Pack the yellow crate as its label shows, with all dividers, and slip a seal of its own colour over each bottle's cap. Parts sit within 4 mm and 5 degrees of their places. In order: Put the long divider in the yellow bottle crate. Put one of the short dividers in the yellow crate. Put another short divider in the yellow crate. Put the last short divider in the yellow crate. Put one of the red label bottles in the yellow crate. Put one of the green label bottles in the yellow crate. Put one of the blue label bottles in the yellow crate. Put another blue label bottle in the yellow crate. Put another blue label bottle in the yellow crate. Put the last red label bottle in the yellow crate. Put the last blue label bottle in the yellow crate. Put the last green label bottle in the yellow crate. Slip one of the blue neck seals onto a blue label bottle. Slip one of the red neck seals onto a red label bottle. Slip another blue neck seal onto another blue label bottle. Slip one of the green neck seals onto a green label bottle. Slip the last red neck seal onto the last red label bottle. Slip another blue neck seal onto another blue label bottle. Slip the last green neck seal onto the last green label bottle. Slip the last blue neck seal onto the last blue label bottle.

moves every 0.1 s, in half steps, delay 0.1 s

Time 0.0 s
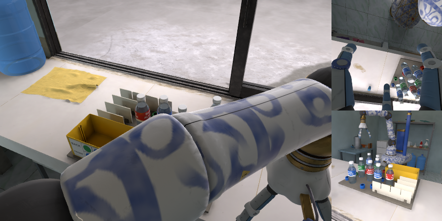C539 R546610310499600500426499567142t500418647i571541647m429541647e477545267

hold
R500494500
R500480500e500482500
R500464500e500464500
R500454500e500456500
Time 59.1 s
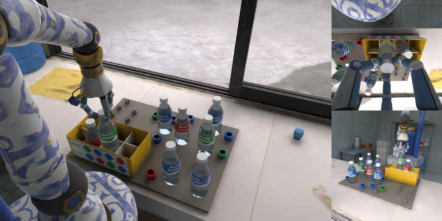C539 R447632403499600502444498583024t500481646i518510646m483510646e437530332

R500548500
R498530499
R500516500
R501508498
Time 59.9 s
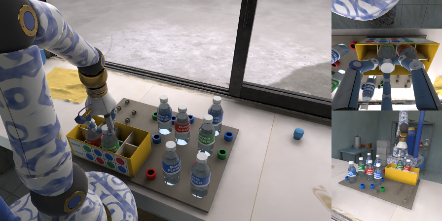C539 R447643402499600502444498583024t500481646i518510646m483510646e441530337

hold
R500502500t500507497i489495495m511495495
R500504500t500499500i500499500m501500500
R500502500i501500500m499500500
R500496500t500498500i501501500m499501500
R500476500t500498500i501501500m499501500
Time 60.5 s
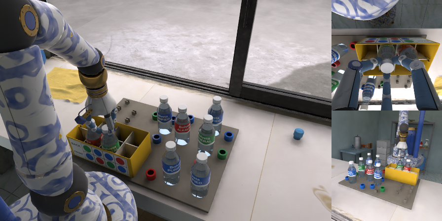C539 R447643402499600502444498583028t500479646i520511647m481511646e441530337

R503456497t500498500i502501500m498502500
R524446489t500492500i508504500m493504500
R552446480t500492501i507504500m493504500
R575456472t500493501m494503500
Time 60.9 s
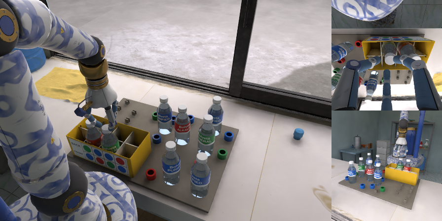C539 R451634401499600502444498583038t500474646i524514647m477513647e437530332

R589470466498500499500
R596482464t500498500
R601488462
R602496460
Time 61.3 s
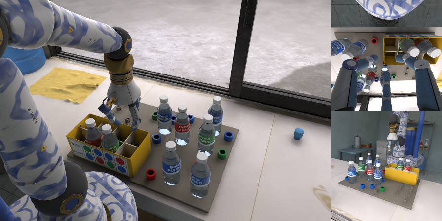C539 R470628394499600502444497583047t500469647i528516647m473516647e435530328

R599504461497500497500
R596514464
R589522466
R564530475
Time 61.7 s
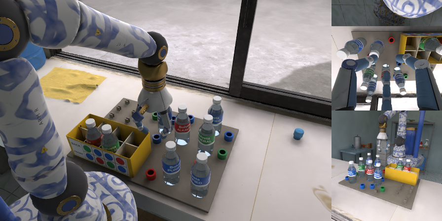C539 R491629386499600501444498583048t500468647i528516647m473516647e441530331

R538532486498500499500
R516522494
hold
hold
